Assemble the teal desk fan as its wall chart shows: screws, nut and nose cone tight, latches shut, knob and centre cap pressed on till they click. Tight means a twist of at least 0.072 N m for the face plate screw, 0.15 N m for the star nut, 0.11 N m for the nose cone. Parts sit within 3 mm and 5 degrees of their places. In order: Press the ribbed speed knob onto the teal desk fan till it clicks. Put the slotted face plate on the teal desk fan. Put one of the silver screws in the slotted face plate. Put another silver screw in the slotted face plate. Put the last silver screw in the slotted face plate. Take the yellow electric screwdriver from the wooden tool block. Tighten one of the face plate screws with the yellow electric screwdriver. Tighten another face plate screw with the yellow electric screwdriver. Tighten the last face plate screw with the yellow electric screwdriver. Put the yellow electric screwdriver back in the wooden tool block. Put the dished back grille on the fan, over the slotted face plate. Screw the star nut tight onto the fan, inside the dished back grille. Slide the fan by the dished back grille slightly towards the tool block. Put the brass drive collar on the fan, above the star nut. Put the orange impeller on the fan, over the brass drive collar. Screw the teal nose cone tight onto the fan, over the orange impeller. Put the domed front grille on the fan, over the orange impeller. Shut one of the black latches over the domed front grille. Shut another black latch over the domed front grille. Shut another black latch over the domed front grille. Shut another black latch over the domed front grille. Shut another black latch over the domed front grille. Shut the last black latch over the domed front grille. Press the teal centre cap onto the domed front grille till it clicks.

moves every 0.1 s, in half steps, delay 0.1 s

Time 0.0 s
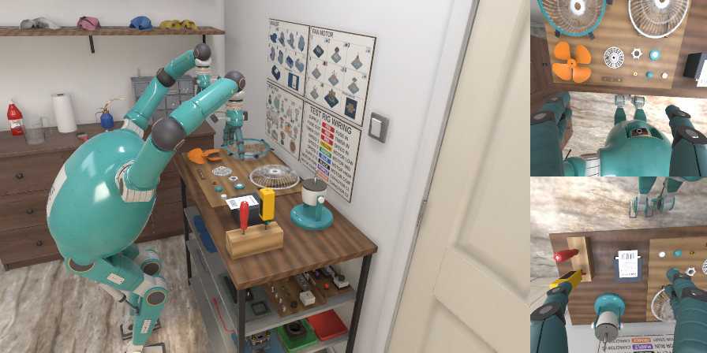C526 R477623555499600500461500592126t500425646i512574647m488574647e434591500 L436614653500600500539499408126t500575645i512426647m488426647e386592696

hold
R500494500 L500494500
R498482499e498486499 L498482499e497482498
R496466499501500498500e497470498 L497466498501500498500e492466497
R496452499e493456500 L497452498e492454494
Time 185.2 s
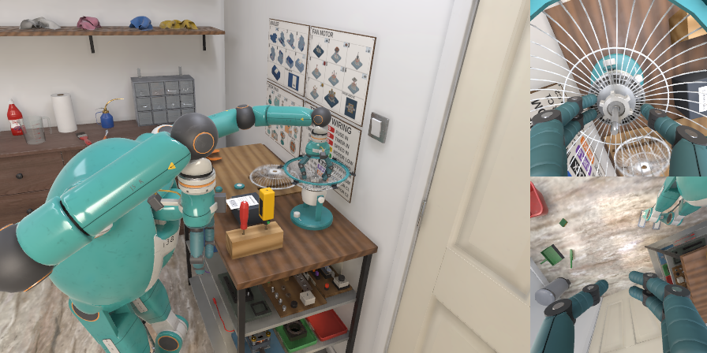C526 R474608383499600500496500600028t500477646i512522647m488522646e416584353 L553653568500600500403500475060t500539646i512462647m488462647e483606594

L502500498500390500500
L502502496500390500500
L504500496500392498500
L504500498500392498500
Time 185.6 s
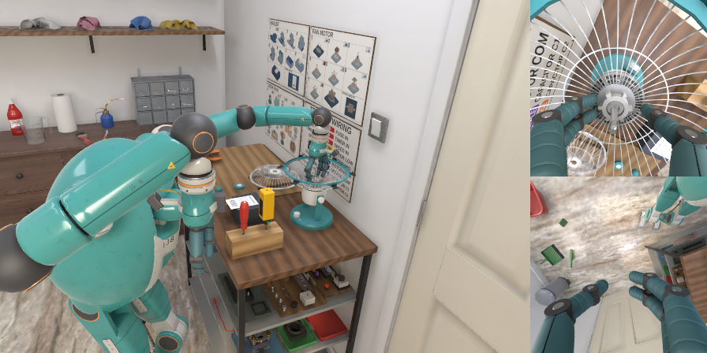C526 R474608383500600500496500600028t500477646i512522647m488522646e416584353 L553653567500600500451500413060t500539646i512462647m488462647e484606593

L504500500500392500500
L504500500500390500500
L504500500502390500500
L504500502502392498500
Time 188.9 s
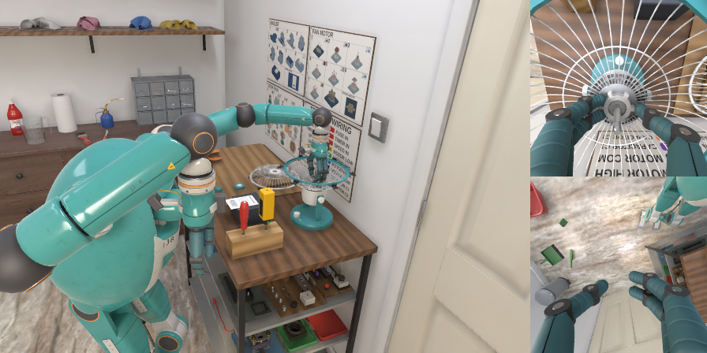C526 R474608383499600500496500600028t500477646i512522647m488522646e416584353 L554654569500600500465500594036t500529645i512476647m488476646e483604593

L502502502500546500500t500477492i500518494m500517495
L502500500500584500500t500481494i500516495m500515496
L504500500500604500500t500482494
L504500500500610502500t500479493i500519494m500517495
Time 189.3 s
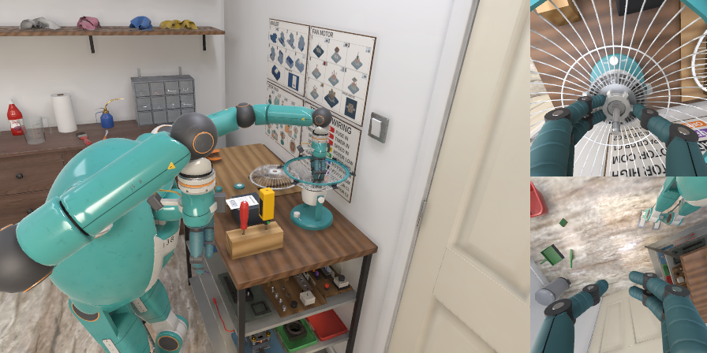C526 R474608383499600500496500600028t500477646i512522647m488522646e416584353 L554654569500600500505500600035t500527645i512475647m488476646e483604593

L504500498500610502500t500476491i500521493m500519494
L504500498500608500500t500473489i500523491m500522492
L504500498500610500500
L504500498500610500500
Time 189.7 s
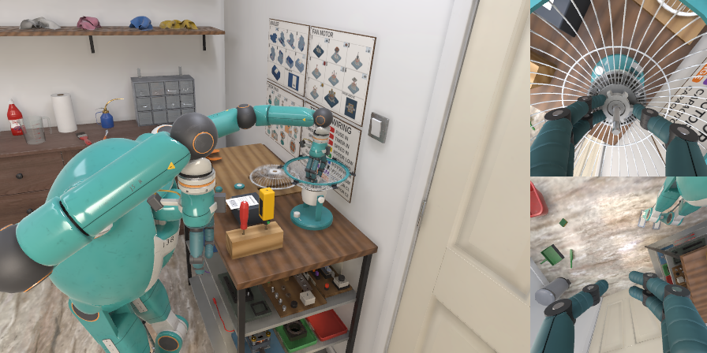C526 R474608383499600500496500600028t500477646i512522647m488522646e416584353 L554654569500600500576500565034t500527645i512475647m488476646e484605593

L504500496500610500500t500474490
L504500496500610500500
L502500496500608500500
L502500496500610500500
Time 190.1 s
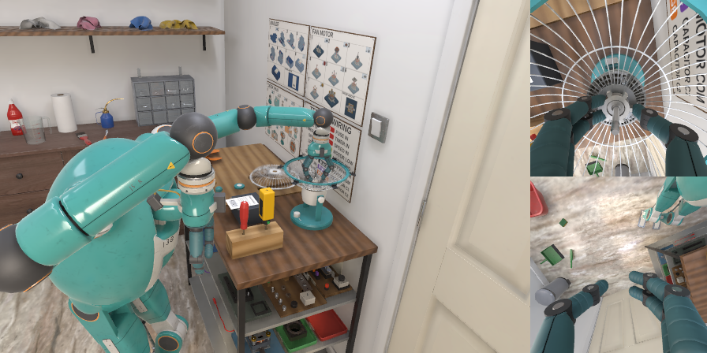C526 R474608383500600500496500600028t500477646i512522647m488522646e416584353 L554654568500600500600500490034t500526644i512475647m488476646e485606592

L502500496500610500500
L502500496500610500500
L500500496500610500500
L500500496500610500500
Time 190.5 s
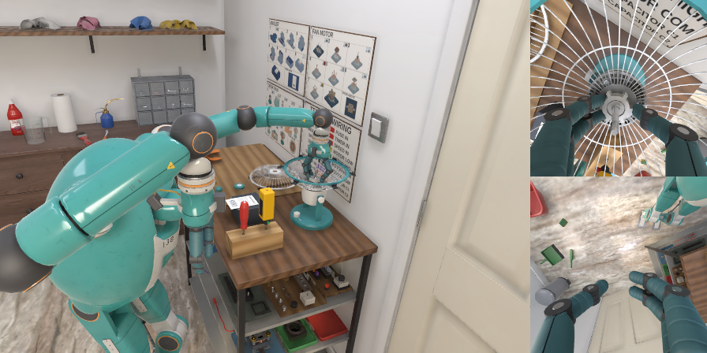C526 R474608383500600500496500600028t500477646i512522647m488522646e416584353 L554654568500600500562500421034t500526644i512475647m488476646e484606593

L500500496498610502500
L500500496498610502500
L500500496500610500500e498494502
L500500498500610500500
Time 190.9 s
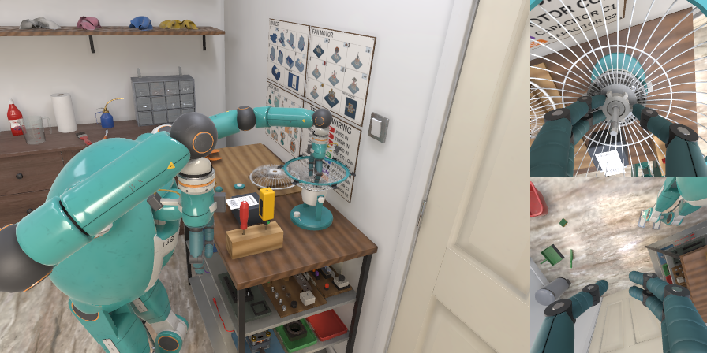C526 R474608383500600500496500600028t500477646i512522647m488522646e416584353 L553654568500600500486500401034t500527644i512475646m488476646e484606593

L500500498498610500500
L500500498498610502500
L500500498500610502500
L500500498500610500500
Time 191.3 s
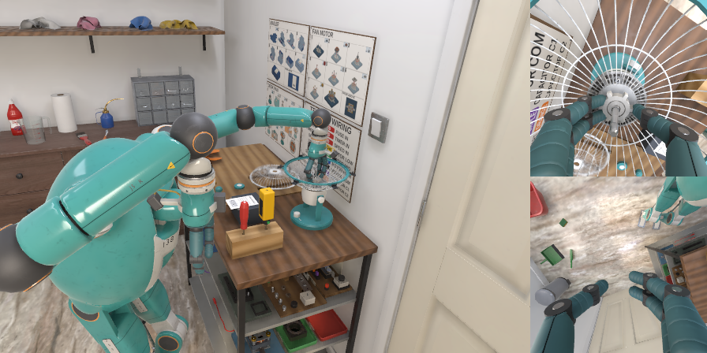C526 R474608383499600500496500600028t500477646i512522647m488522646e416584353 L553654568500600501419500441034t500527645i512475646m488476646e484606594

L500500500498610500500
L500500500498602502500
L500500498500566502500
L500500496500526500500
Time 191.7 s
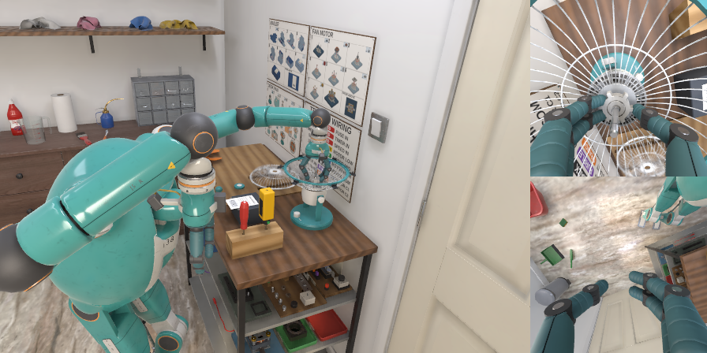C526 R474608383499600500497500600028t500477646i512522647m488522646e416584353 L553654569500600500401500512034t500527645i512475646m488476646e483607594

hold
hold
L500496496t500480493i500518494m500516495
L500492496t500493499i500506499m500506499
Lt500501500i500499500m500499500
